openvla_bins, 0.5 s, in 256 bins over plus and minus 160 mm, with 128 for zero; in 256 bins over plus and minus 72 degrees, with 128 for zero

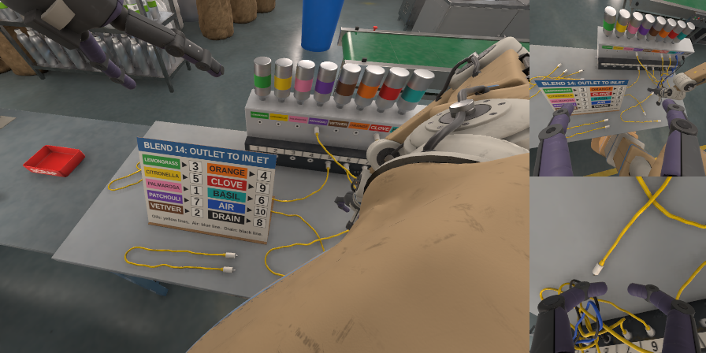R 282 121 696, 16 42 89, -81 -47 36, 26, tips 0 -22 130, 0 21 131. L -134 -137 294, 33 12 94, 94 3 -33, 126, tips 0 75 146, 0 -74 147. Base. Head -45 52. Camera 702, 0 -61 -79

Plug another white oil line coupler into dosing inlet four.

161 145 143 131 160 165 52 128 128 128 128 128 128 128 128 128 128 128 128 255 128 128 128 128 128 128 128 128 128 128 128
